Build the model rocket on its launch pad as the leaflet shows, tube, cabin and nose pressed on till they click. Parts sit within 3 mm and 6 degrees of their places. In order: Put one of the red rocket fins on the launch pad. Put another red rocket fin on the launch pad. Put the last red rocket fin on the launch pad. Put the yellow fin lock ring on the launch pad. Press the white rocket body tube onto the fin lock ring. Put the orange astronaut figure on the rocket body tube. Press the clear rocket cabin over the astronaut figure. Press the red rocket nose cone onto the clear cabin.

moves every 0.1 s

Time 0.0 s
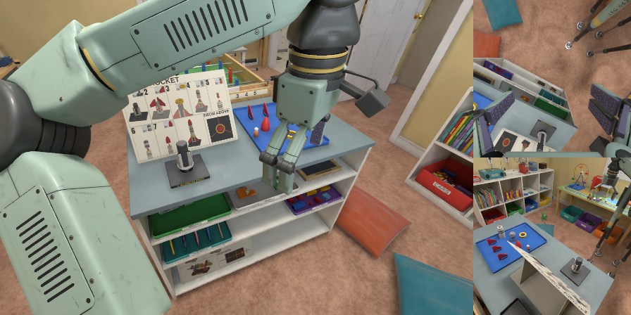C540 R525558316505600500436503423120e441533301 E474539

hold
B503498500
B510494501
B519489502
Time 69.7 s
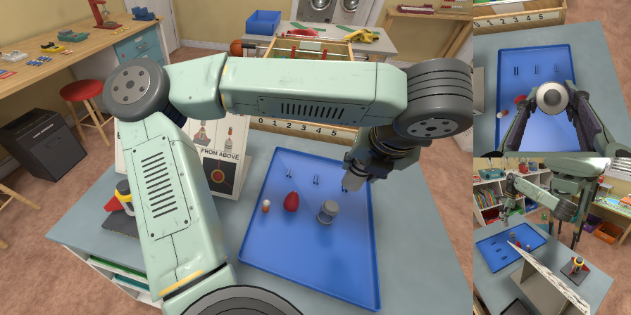C545 R565586328518590540592499460042e467543322 E503545

R450481496500482501500
R448486496500483500500
R446490496500485500500
R444493496499486501500
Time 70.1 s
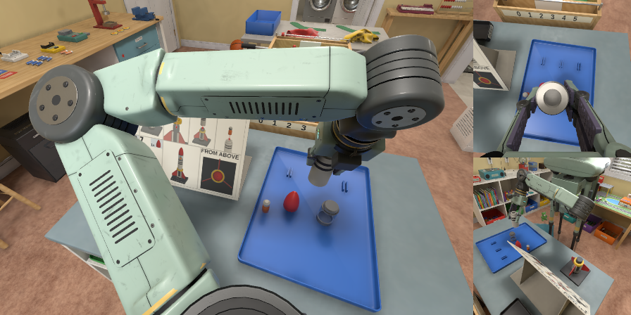C545 R543580326509589544598499482042e451541312 E503545

R446496495499487501500e460505466
R445497495500487501500
R445498495500488501500
R445500496499488501500e462514458
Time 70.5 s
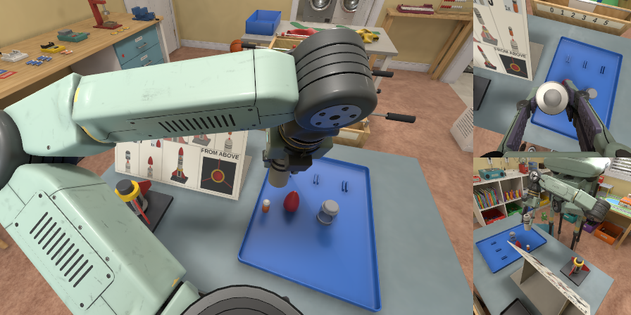C545 R523579325502589545600499498042e434545297 E503545

R445501496499487500500e463506444
R444501495500487500500e466505437
R445501494500488501500e473504435
R445502495500488501500e478507435
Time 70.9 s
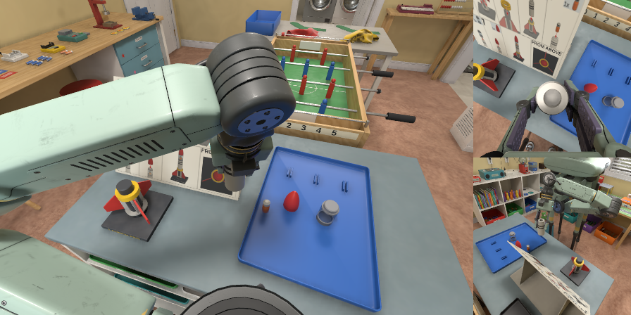C545 R496579322493590544598499518042e419549271 E503545

R447501495500487501500e485505437
R447502495500486500500e490506439
R446503495500486500500e494509444
R445504495500486500500e500505443
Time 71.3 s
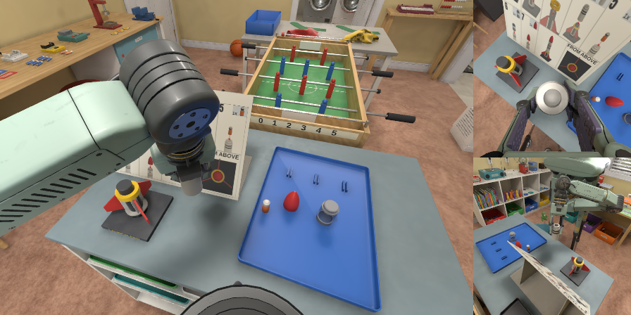C545 R476580321486590542594499534042e414553245 E503545

R446506495500485501500e503504450
R448507494500485501500
R453507495500485501500
R457507496500486501500
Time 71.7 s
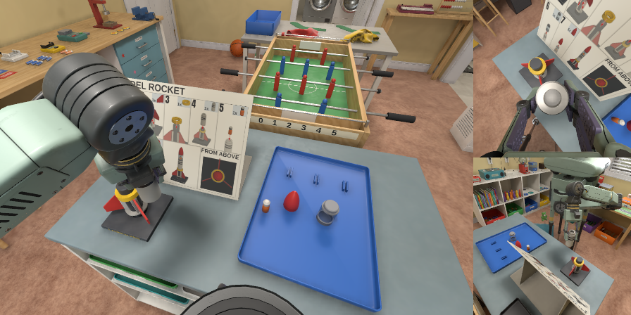C545 R454583318477590537584499554042e415556227 E503545

R467506497500490501500
R476505498500493500500
R487503499500496500500
hold
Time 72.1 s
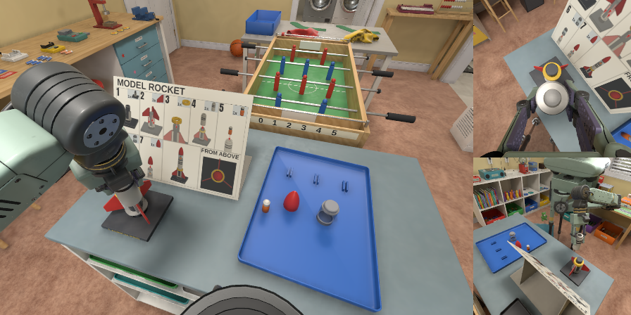C545 R443585317473590535577499563042e416559222 E503545

hold
R501500500
hold
hold
R492501511
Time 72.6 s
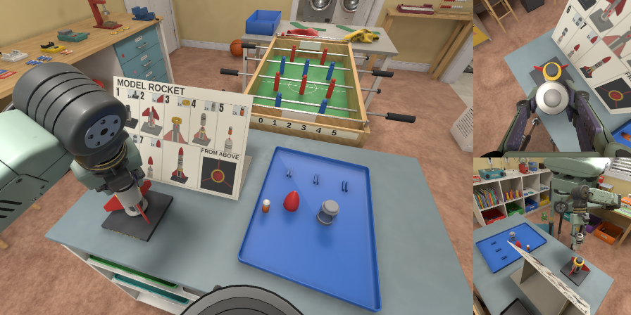C545 R443585317472590535577499563042e416559222 E503545

R483503521
R478505527
R479505527
R484505521501500501500
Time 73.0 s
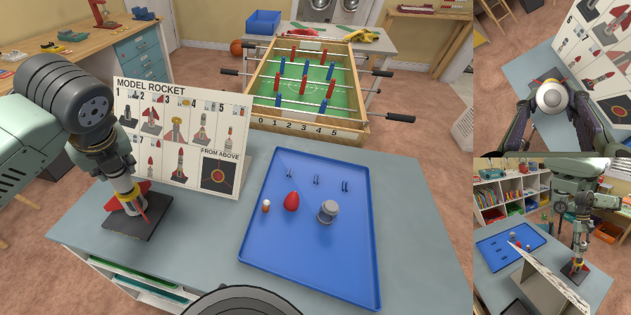C545 R434587328473590534577499563042e414560229 E503545

R490506512
R495506505
R499506502
R500506501
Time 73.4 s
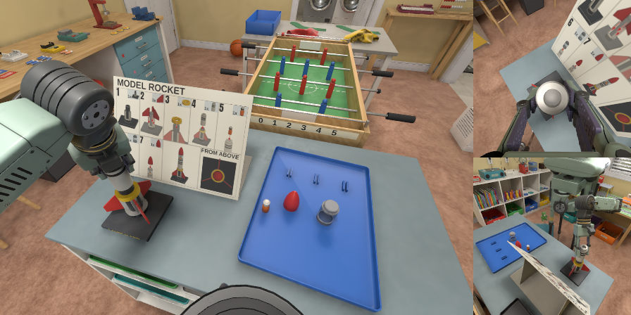C545 R432590331472589535577499563042e414561230 E503545

R500506500
hold
R501502500
hold
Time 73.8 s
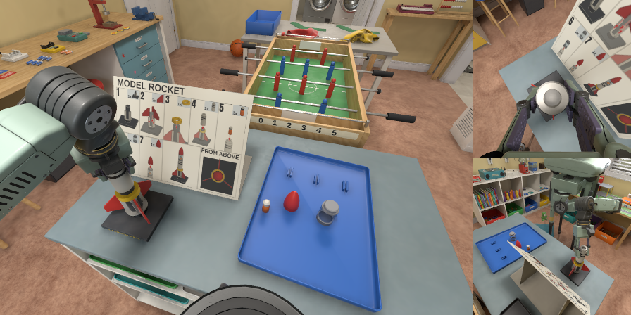C545 R432591331472589535577500563042e414562230 E503545

hold
R501504500
R501508500
R501510500
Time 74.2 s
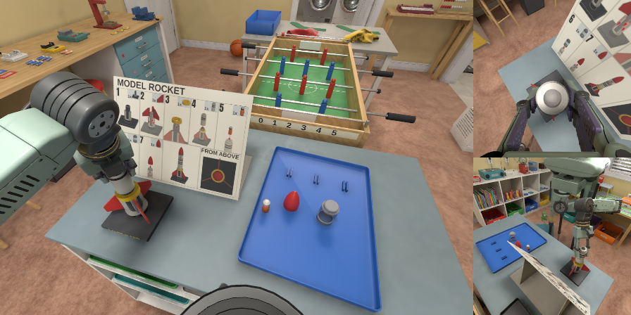C545 R432594331471589535577500563042e414562230 E503545

R501510500
R501510500
R501510500
R501511500
